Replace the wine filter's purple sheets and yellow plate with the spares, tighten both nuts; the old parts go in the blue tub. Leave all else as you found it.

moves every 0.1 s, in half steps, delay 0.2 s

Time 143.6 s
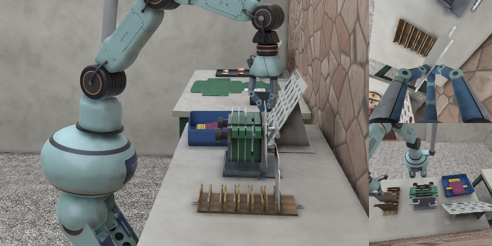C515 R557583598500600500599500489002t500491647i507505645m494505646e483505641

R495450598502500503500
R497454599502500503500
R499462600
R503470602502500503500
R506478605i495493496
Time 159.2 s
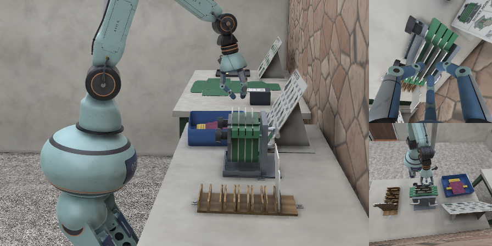C515 R547594675520598499597480489026t500479646i518510646m482510646e460489667

R528518374497500510500
R528522374498500507500
R527522372498500507500
R527524372498500507500
R528524374498498507500
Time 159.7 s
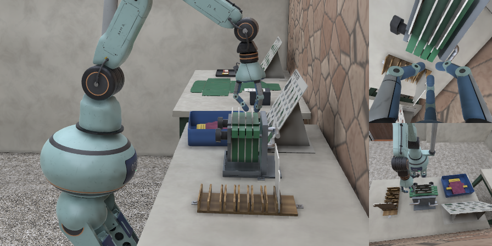C515 R555598637508600500599492488026t500479646i518510646m482510646e477498655

R528522377498498507500
R527522375499500506500
R526522383498500504500
R523520396498500504500
R518514425498500504500
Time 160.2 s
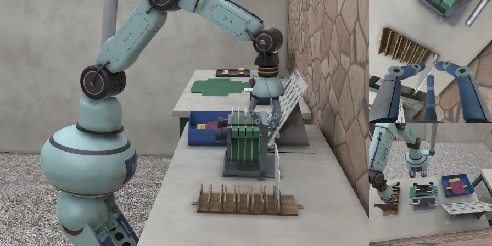C515 R562603606503600501599497489026t500479646i518510646m482510646e488509641

R511510453
R506504478
R501502494
hold
hold
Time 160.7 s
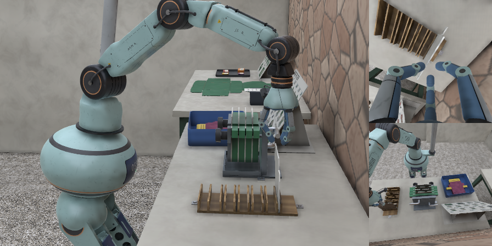C515 R566606587500600500599500489026t500479646i518510646m482510646e495521631

hold
hold
R500514500
R500530500
R500536500
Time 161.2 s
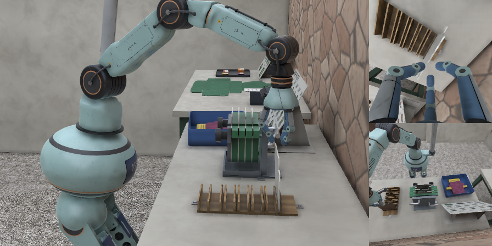C515 R566607587500600500599500489026t500479646i518510646m482510646e495520631

R498534501
R498528501
R500522500t500504500i496498500m504498500
R503512500
R503504500t500504500i496498500m504498500
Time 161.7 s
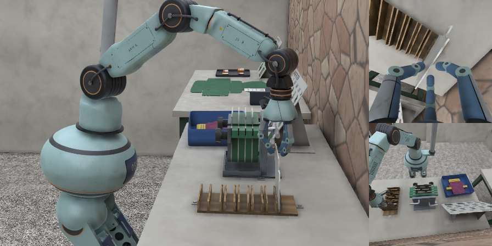C515 R566616587500600500599500489025t500479646i518510646m482510646e497523630

R503500500t500504500i496498500m504498500
R503500500t500504500i496498500m504498500
Rt500504500i496498500m504497500
R502500499t500504500i496498500m504497500
Rt500504500i496498500m504497500
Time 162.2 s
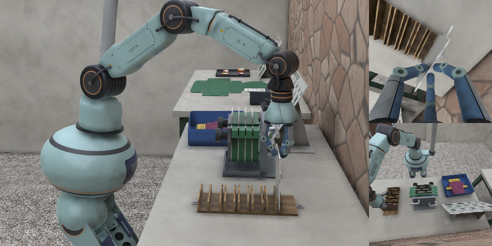C515 R567616587500600500599500489013t500486646i512507647m488507647e497524630

Rt500504500i496498500m505497500
Rt500499500i495497500m505497500
Rt500501500i499499499
Rt500505498i496497497m505497497
Rt500509496i492495494m507495494
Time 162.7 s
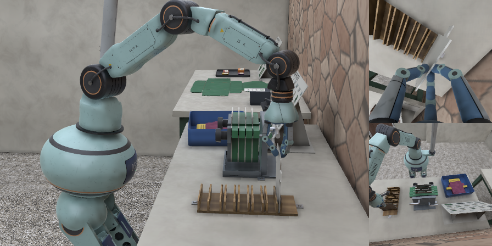C515 R567616587500600500599500489004t500487647i507505647m493505648e497524630

R500498500t500510495i489493493m509493492
R500480500i490493494m509493493
R500458500
R500436503
R499422506i492493495
R501412514
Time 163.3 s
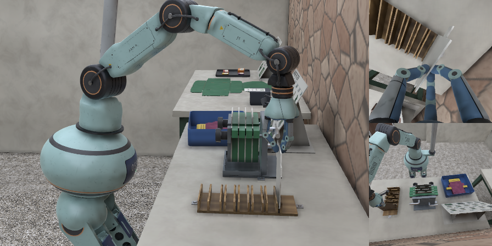C515 R567612587500600500599500489001t500489646i506504646m494504646e496522630

R503404526
R501406543501500502500
R496414559
R491430576500500503500
R488444591501500504500
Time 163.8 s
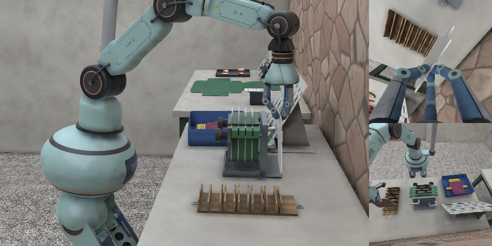C515 R567588593500600500599500489001t500489646i506504646m494504646e492514636

R487450597
R487452597502500503500
R490456597i490494494m510493494
R491462599501502504500
R496470602
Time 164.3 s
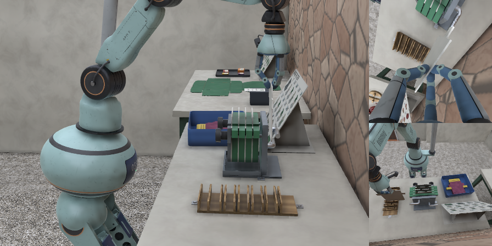C515 R563571617498600500599502489001t500489646i506504646m494504646e484503648

R501476606
R505488608
R510494607
R512498603
R512502597
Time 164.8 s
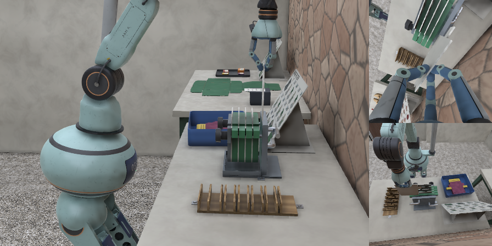C515 R563564646496600500599504488001t500489646i506504646m494504646e480499659

R508512575
R505522552
R503528526
R502528509
R501518502
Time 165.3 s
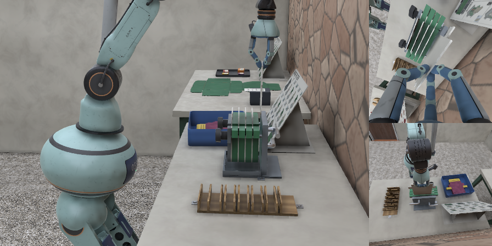C515 R565567670496600500599504488001t500489646i506504646m494504646e482500667

R500506500
hold
hold
hold
R496504501500496500500
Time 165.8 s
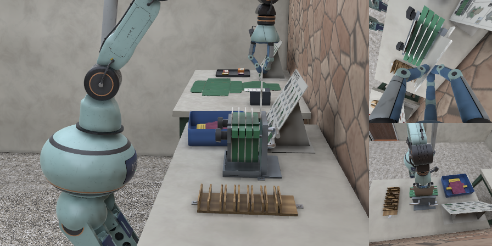C515 R565570670496600500599504488001t500489646i506504646m494504646e482500667

R490510500i491493494m511493493
R493510501500498500500
R497508500
R500510500
R500510500
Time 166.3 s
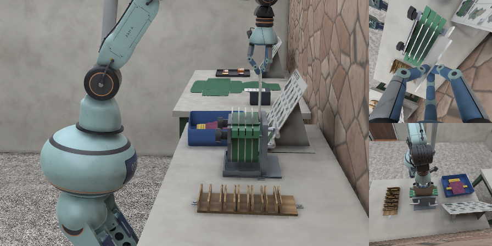C515 R564572670496600500599504490001t500489646i506504646m494504646e481499667

R500508500
R500506500
R500504500
hold
hold
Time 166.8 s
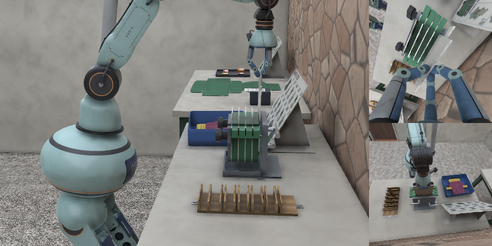C515 R564574670496600500599504490001t500489646i506504646m494504646e481499667

R500496500
R500488500
R500482500
R500482500
R500488500
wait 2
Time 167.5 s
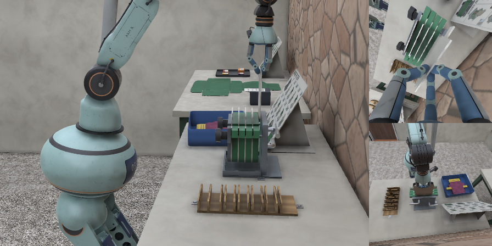C515 R564571670496600500599504490001t500489646i506504646m494504646e480499667

hold
hold
R504504502
R507510502
R506510501
R502508499
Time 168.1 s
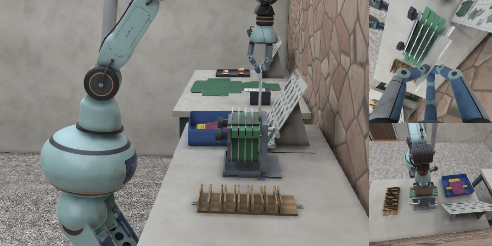C515 R565571670496600500599504490001t500489646i506504646m494504646e481499667

R500508500
R500510500
R500510500
R500508500
hold
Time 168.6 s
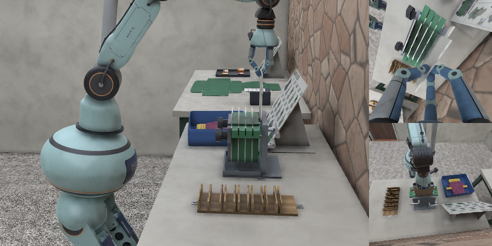C515 R565574670496600500599504490001t500489646i506504646m494504646e482500667

hold
hold
R498516497502500499500
R496536495503500498500
R495552497503500498500
R495562497503500498500
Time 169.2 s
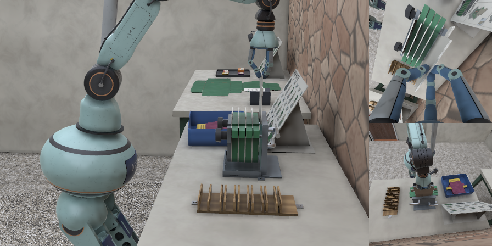C515 R565576670496600500599504490001t500489646i506504646m494504646e482500667

R498568497
R499568498
R498570501i492493495
R500564500
R499554498
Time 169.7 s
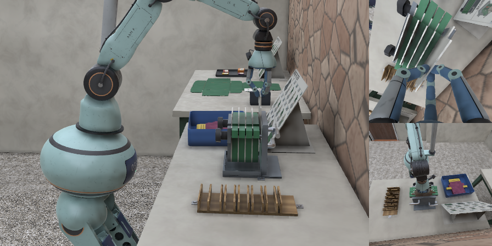C515 R564593669497600503600503490001t500489646i506504646m494504646e484501666

R499542498i490494494
R500532500
R498522501t500507497i493495495m508495495
R498510501t500502499i498498499m503498499
R500502500t500499500i501500500m499501500
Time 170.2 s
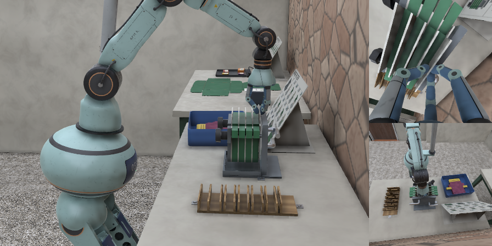C515 R564607669498600503599503490001t500489646i506504646m494504646e489505666

Rt500497500i503501500m497502500
Rt500496500i504502500m496502500
Rm497501500
Rt500497500m498501500
Rt500497500
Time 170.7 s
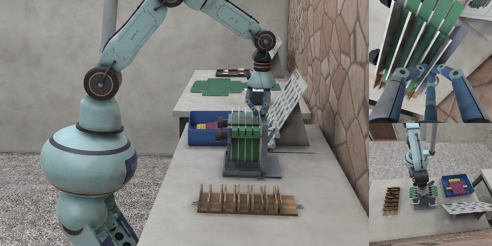C515 R564608669498600503600502490007t500487646i508506646m491506647e489505666

hold
Rt500497501
R500498500t500496501
R498482501
R496464501t500490501i506503500m493504500
R490450503499502498500i509505500m491505500
R485444504498502497500t500496500
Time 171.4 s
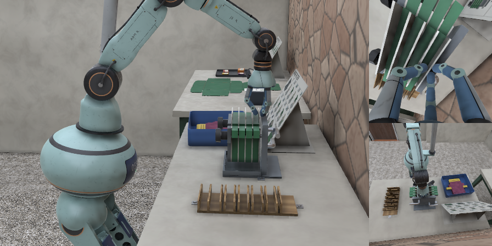C515 R564606669498600503600503490012t500483646i511507646m489507647e488504666

R484452505496502498500m495502500
R485466504496502498500
R492482503
hold
hold
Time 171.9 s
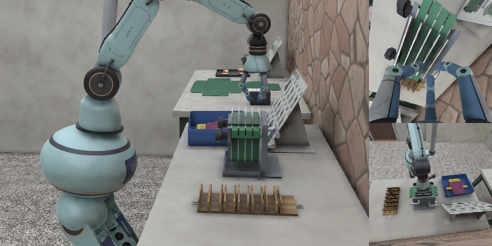C515 R560594670500600500599500489030t500477646i519512646m481511647e480499667

hold
hold
B499500500
B492500500
B479500501
B464499501
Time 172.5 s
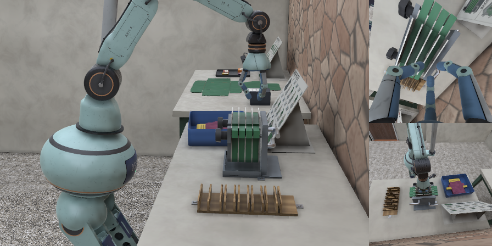C515 R560593671500600500599500489030t500477646i520512646m480511647e480498667

B452499501
R492496499 B445499501
R497498500 B442500501
B445500501
B451499501
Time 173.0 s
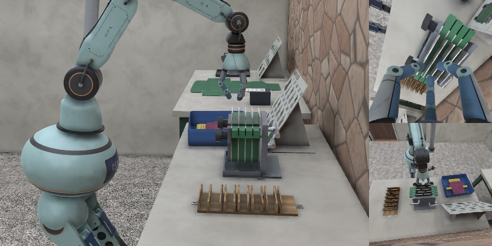C515 R539593673500600500599500489030t500477646i520512646m480511647e459498669

B462499501
B476500500
B491500500
hold
hold
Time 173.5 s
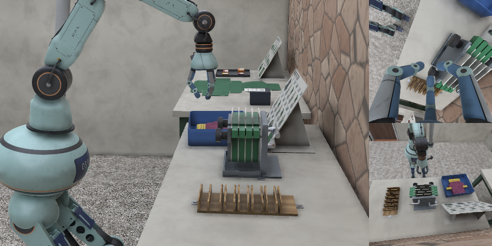C515 R515593676501600500599499489030t500477646i520512646m480511647e435498672

hold
hold
hold
hold
hold
